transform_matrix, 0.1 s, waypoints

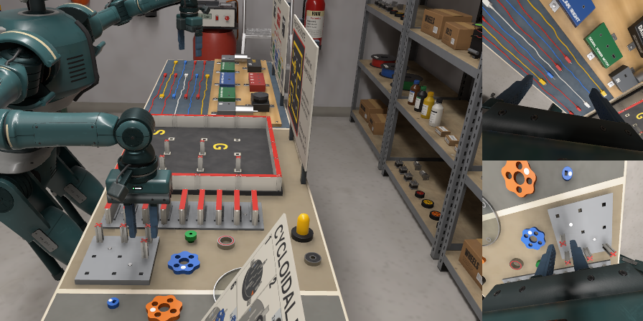R 374 -544 925, 0 1 -100, -100 0 0, 29. L 386 438 1037, 0 0 -100, 57 -82 0, 110. Base. Camera 532 -1289 1448, 3 89 -45, 100 -2 3
right matrix: -0.005 -1.000 0.000 0.374 -1.000 0.005 0.006 -0.544 -0.006 0.000 -1.000 0.925; gripper: 0.029
left matrix: 0.818 0.575 -0.002 0.386 0.575 -0.818 0.002 0.438 0.000 -0.003 -1.000 1.037; gripper: 0.110
base: 0.000 0.000 0.000

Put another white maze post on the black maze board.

right matrix: -0.005 -1.000 0.006 0.373 -1.000 0.005 0.007 -0.543 -0.007 -0.006 -1.000 0.907
left matrix: 0.817 0.577 0.000 0.387 0.577 -0.817 0.006 0.437 0.003 -0.004 -1.000 1.037
